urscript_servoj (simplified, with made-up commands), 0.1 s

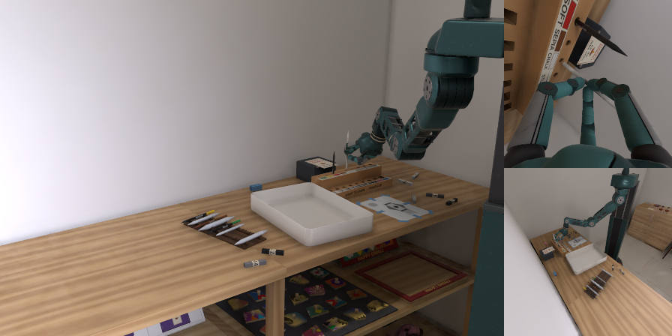R joints 51 44 61 12 -87 -31, 567 -464 142, 83 -28 -47, 45 -15 88, 4, tips 0 -15 152, 7 4 152, -6 4 152. Torso joints 667. Base. Camera -366 1491 747, 55 -78 -30, -81 -58 0
servoj([0.8984, 0.7631, 1.0722, 0.2030, -1.5119, -0.5474])
rq_move(249)
set_thumb([0.000, -0.015, 0.152])
set_index([0.007, 0.004, 0.152])
set_middle([-0.006, 0.004, 0.152])
set_torso([0.667])
set_base([0.000, 0.000, 0.0000])

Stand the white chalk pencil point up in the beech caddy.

servoj([0.8994, 0.7585, 1.0645, 0.2077, -1.4934, -0.5605])
set_index([-0.006, -0.004, 0.144])
set_middle([0.006, -0.003, 0.144])
